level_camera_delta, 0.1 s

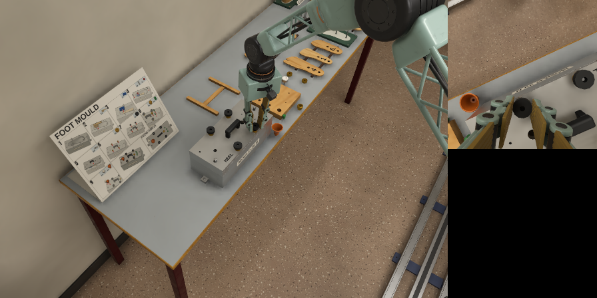R 120 1034 937, 0 100 0, -93 0 -36, 30. Base. Camera 1187, 0 79 62, 100 -1 0

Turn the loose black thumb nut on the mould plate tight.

R500500500500525500490 B500500500
